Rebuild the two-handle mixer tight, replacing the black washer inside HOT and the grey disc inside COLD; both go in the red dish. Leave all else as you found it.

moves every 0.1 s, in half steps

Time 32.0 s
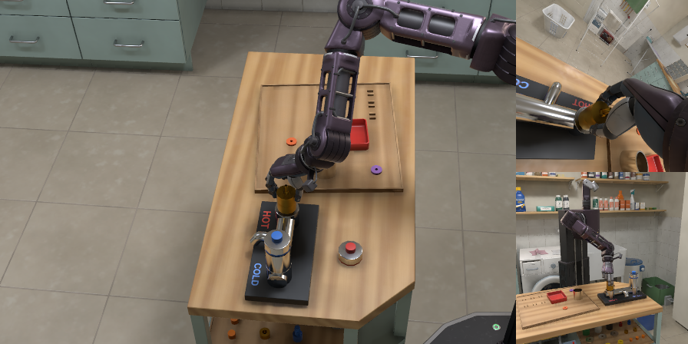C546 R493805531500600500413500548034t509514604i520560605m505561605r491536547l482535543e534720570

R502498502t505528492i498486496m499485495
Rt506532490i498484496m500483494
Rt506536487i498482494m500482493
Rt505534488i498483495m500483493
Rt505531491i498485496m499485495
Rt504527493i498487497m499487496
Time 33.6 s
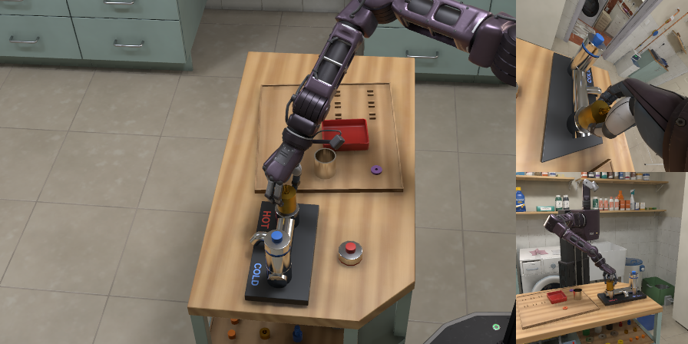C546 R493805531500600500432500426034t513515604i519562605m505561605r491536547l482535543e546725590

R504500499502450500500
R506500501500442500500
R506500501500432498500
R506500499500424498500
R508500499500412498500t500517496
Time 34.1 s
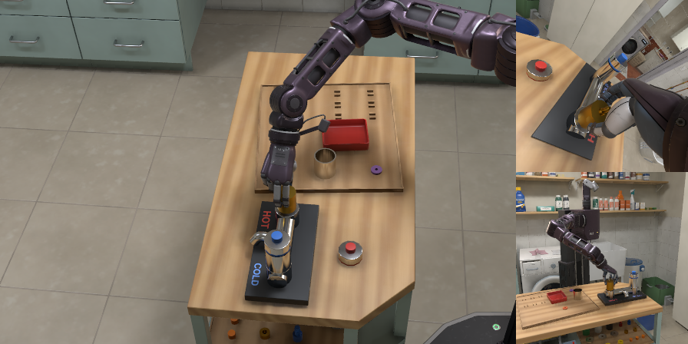C546 R493805531500600501481501402034t513515605i519562605m505561606r491536547l482535543e545732588

R508500501500398498500
R508500501500388498500e452526421
R506500501500386498500e452518405
R506498501500416498500
R506498501500458498500
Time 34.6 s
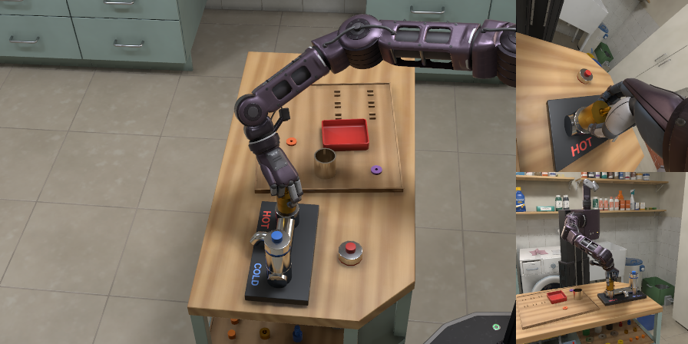C546 R493805531500600499558499419034t512514604i519562605m505561606r491536547l482535543e536738571

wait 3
R504498499500500500500
Rt504518496i499489498
hold
hold
Rt502514498i499492499m500492498
Rt501505500i500497500m500497500
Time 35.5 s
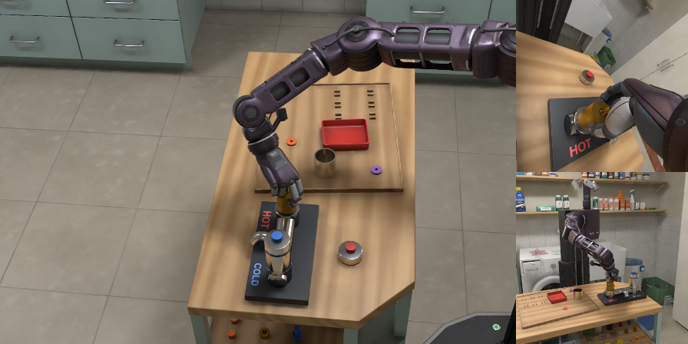C546 R494805531500600499560499420036t512513605i520562606m505562606r491536547l482535543e535738569

Rt500499500i500501500m500501500
Rt500497500i500503500m500503500
Rt500495500i500505500m500505500
Rt501493499i500508499m500509499r500499503l500500502
Rt501496500i500506500l500499503
Rt501499500m500504499r500498506l501498504
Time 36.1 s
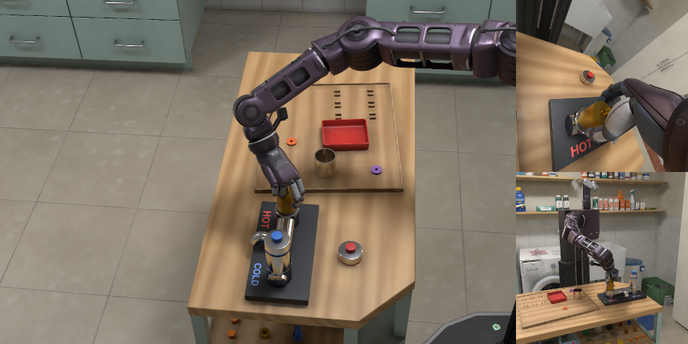C546 R494805531500600499560499420051t512507604i520570605m505571605r491535549l481534545e535738570

R502498498502508500500r500499503l501499504
R502500500502548500500l500500503
R502500502502592500500r500500502l500500502
R504500503502620502500e555474600
R504496501500620502500
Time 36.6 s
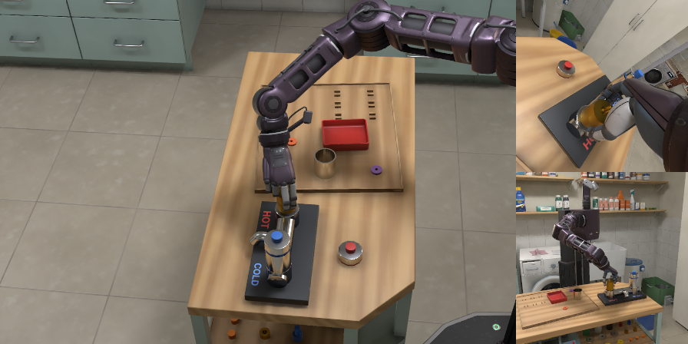C546 R494806532500600502503502400050t513508604i520571606m505571605r491534553l482533549e541736582

R504496498498600500500r500500502l501500501
R503496496496578501500e525470535
R502498498498562500500
R502498500500558500500
R502498500500558500500
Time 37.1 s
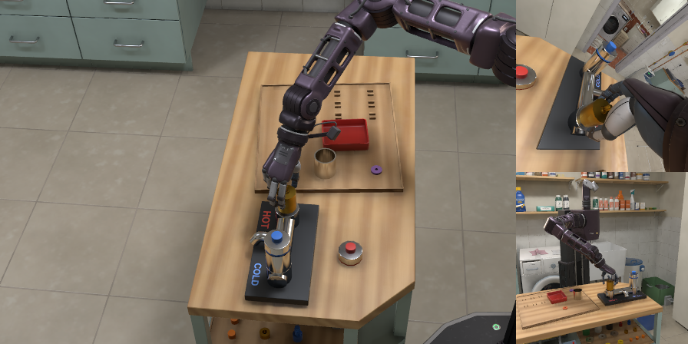C546 R494805532500600501444501417050t513508604i520571606m505571605r491534555l482533550e547728590

R503500496500556500500
R503500496500556500500
R502500498500556500500
R500498500500564500500
R500498500500586500500
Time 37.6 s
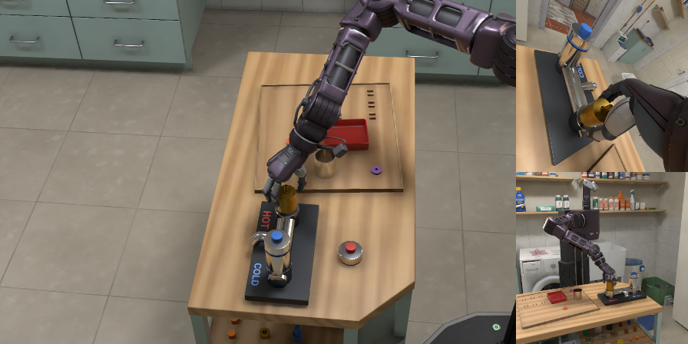C546 R494805532501600500411501455050t513508604i520571606m505571605r491534555l482533550e548728591

R500498498500608502500e488544481
R498498496500620502500
R500500498500624502500e455528435
R501502496502620500500e443490417
R503502496502614500500e434444389
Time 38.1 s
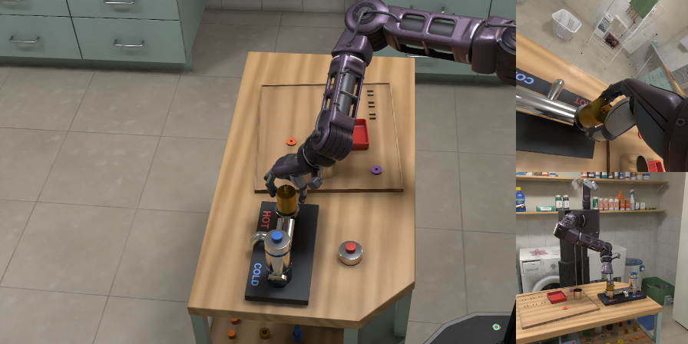C546 R494806531501600499414501550050t513508604i520571606m505571605r491534555l482533550e539734579

R500498498502614500500
R499494504504620499500
R498492502502588500500e474448405
hold
hold
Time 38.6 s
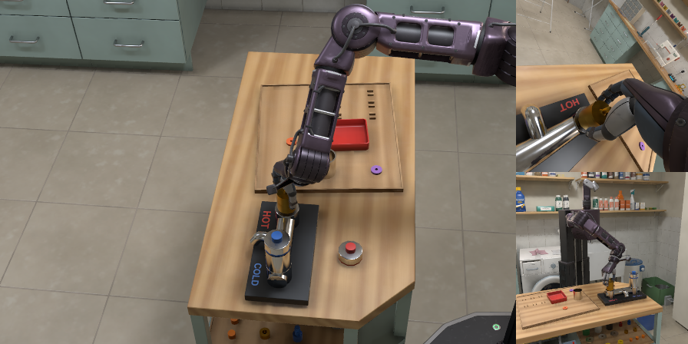C546 R493805531500600499464500593050t513508604i520571606m505571605r491534555l482533550e530720556

R504498501502502500500
hold
hold
Rt500505500i500496500m500495500
hold
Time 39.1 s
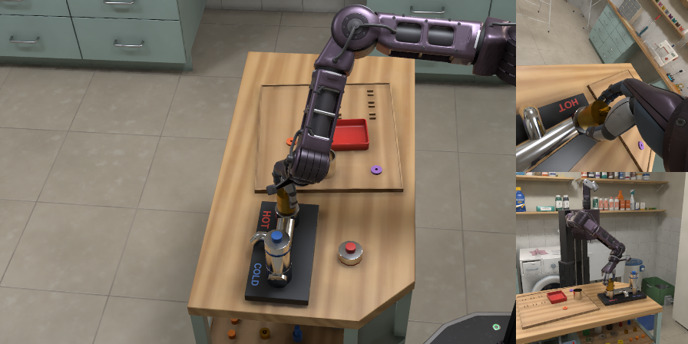C546 R494805532500600500465500594046t513510604i520569606m505569605r491534555l482533550e530720555

R500500500t500505500i500496500
Rt500504500i500495500m500495500
Rt500499500i500495500
Ri500494500m500495500
R502498500i500494500m500496500
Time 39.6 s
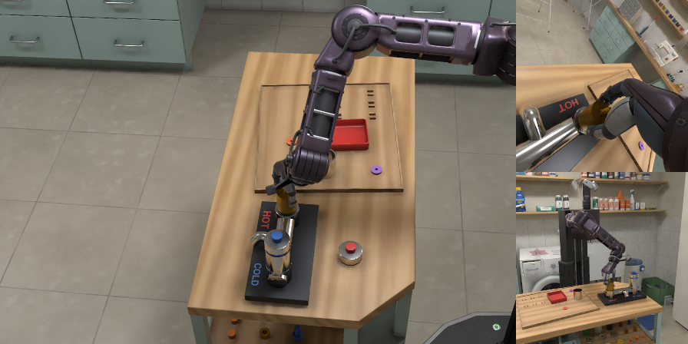C546 R493805532500600500465500594039t512511604i520562606m505562605r491534555l482533550e530720555

Ri500499499m500496500
Rt500501500i500498499m501500500
Rt501508499i500496499m500498499
Rt501514498i499492499m500496498r500500498l500500498
Rm500494498
R502498500500482500500t501513498i499491498m500493498r500500498l501500498
R500498502500438500500r500500498l501500498
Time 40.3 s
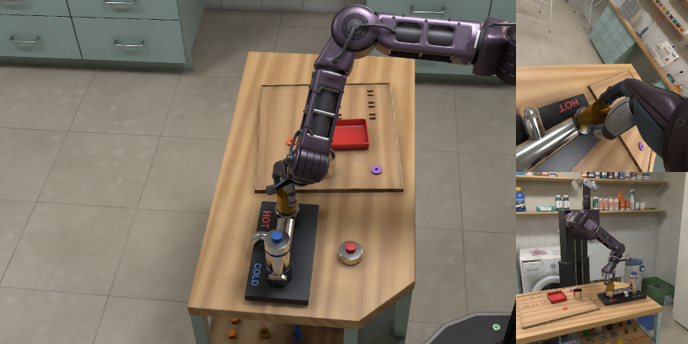C546 R493805532500600500461500592035t513512604i520561605m505561605r491534553l482533548e530720556

R500498502498398500500m500494499r500500498
R502500500498380498500r500500498l500500498e536512608
R502500498498376498500t500516498r500500498l500500498e550548627
R502498498500376500500t499517497i499490498m500493498r500500498e563558629
R502498498500376502500t499519497i499489498m500492498r500501498l500501498
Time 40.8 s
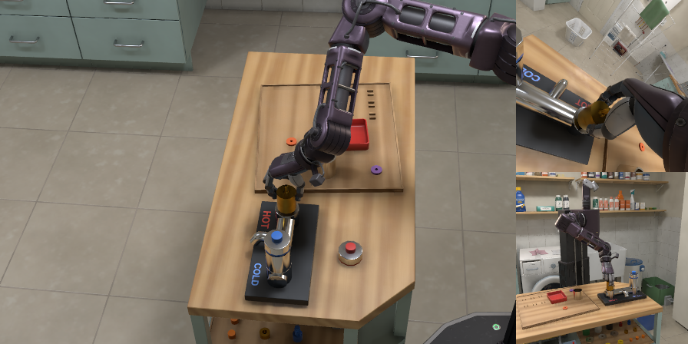C546 R493805532502600500405502531035t514512604i520560605m505560605r492534550l482533546e539725580

R504500498500378502500r500501498
R504500498498386500500l500501498e534498548
R504500499498414500500r500501498
R502500500498440500500
R504500499498454500500
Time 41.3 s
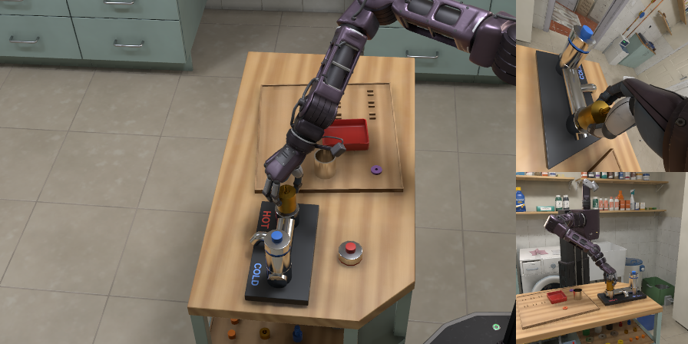C546 R493805531500600500419500442034t513514604i521561606m505561605r492535547l482534543e546725589

R504500499500456500500e493476489
R502500500500458500500e493494491
R502500500502454500500
R502500500500448500500
R502500500500440498500
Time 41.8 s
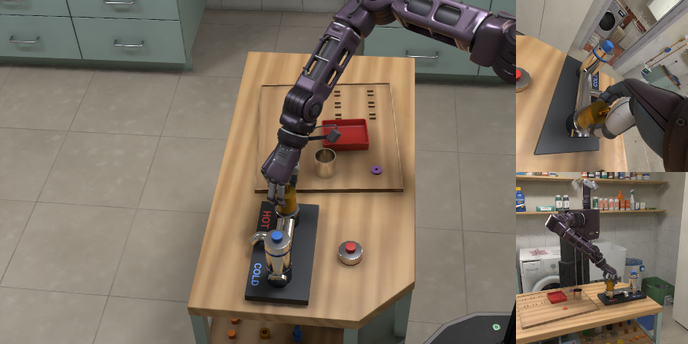C546 R493805531499600501448501415034t513513604i521561606m505561605r492535547l482534543e545725588

R504500499498438498500
R504500499500424498500
R504500499500402498500
R506500499500384498500
R506500501500376498500e447528404
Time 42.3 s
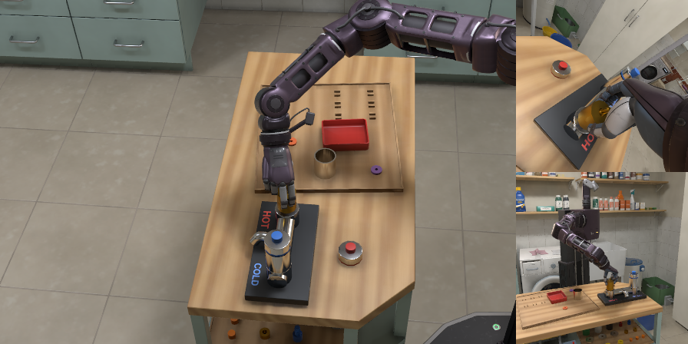C546 R493805531500600500519501402034t513514604i521561606m505561605r492535547l482534543e540736580

R506500501500400498500
R504500499500444498500
hold
hold
hold
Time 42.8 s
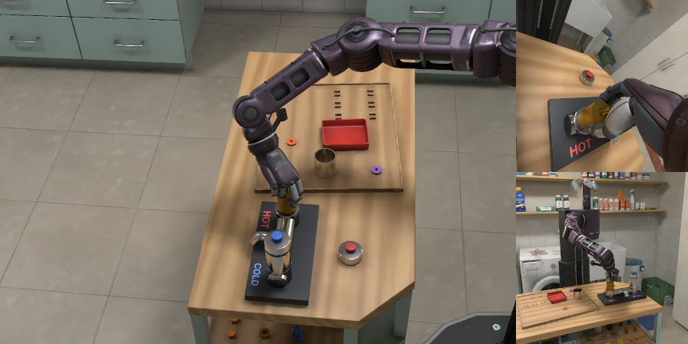C546 R494805531500600500560499420034t512514604i521561606m505561605r492535547l482534543e535738569

R504500499t501512498i498491498m500493498r500501500
Rt500504499i499497499m500497499r500501500
Rt500499500i500501500m500501500r500499500
Rt500497500i501504500m500504500r500499500
Rt500496500i501505500m500505500
Rt501493500i500510500m500510500r500500503l500500502
Rt501497500i499507500m500507500r500499503l500499503
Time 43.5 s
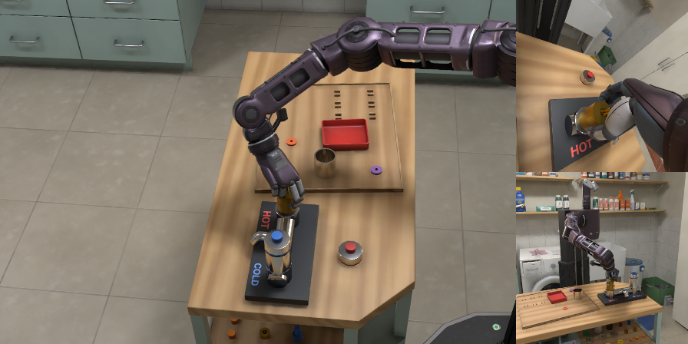C546 R494805531501600500560500420045t511509604i521567606m505567605r492535548l482534543e535738569

Rr500499506l500499505
R502498498500508502500
R502498500500548502500
R502498502500592500500m500499500r500500502l500500501e541478584
R504498503500618500500r500500502l501500501
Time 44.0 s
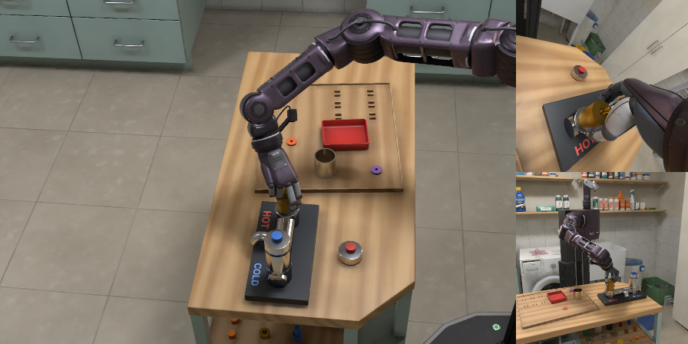C546 R493805531500600501543501410051t512507604i520571606m505571605r492534553l482533548e538736577

R504498501500620500500t500501500
R504498498498602500500
R501496496498576502500l500500501
R502498498500562502500e510466517
R502498498500556500500
